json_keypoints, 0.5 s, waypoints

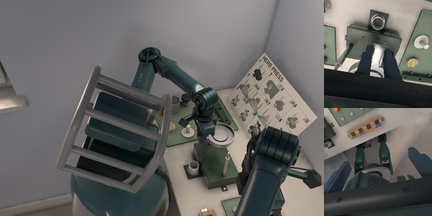R 327 -132 511, 0 0 -100, 0 -100 0, 110. L 301 286 215, 0 0 -100, -19 98 0, 21. Base. Camera 121 -436 1151, 3 69 -73, 100 -6 -1
{"right": {"points": [326.6, -132.3, 631.5, 326.7, -67.4, 511.5, 326.7, -197.4, 511.5]}, "left": {"points": [301.1, 286.3, 335.2, 297.3, 306.3, 215.2, 305.0, 266.3, 215.2]}, "base": [0.0, 0.0, 0.000]}

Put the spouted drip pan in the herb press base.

{"right": {"points": [326.6, -132.0, 631.5, 326.6, -67.0, 511.5, 326.6, -197.0, 511.5]}, "left": {"points": [301.5, 283.0, 229.3, 299.5, 296.6, 109.2, 305.0, 268.1, 109.4]}, "base": [-0.3, 0.1, 0.000]}
